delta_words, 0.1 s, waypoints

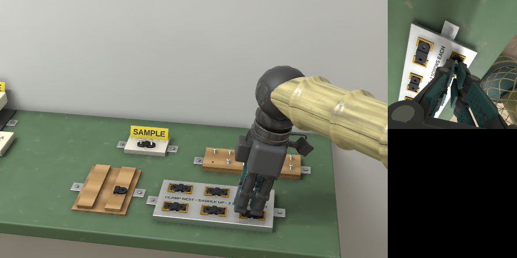R 103 687 830, -18 98 0, -3 -1 -100, 7. Camera 1533, 0 54 84, 100 0 0

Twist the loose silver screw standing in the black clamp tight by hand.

R right 2 away 8 cw 27 close 1
